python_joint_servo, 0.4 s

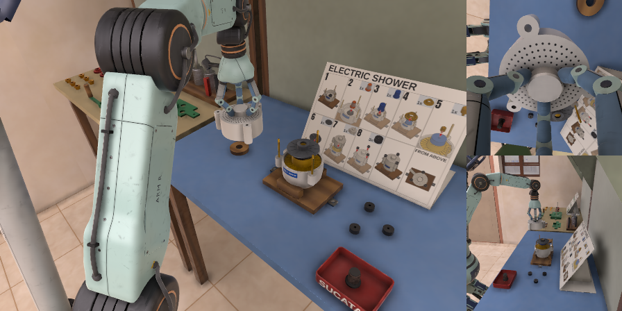R joints -22 15 76 -4 79 45, 473 180 249, 0 0 -100, 92 -39 0, 37, tips 0 -25 146, 23 13 146, -24 13 146. Torso joints 185. Camera -94 -310 658, 58 55 -60, 62 -77 -11
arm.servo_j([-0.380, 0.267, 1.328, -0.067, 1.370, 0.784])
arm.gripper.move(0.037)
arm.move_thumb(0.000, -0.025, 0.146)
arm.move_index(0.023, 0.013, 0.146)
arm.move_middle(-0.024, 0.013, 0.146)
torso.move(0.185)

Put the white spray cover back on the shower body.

arm.servo_j([-0.165, 0.288, 1.244, -0.026, 1.424, 0.572])
arm.gripper.move(0.022)
arm.move_thumb(0.000, -0.001, 0.133)
arm.move_index(-0.008, -0.004, 0.127)
arm.move_middle(0.007, -0.004, 0.126)
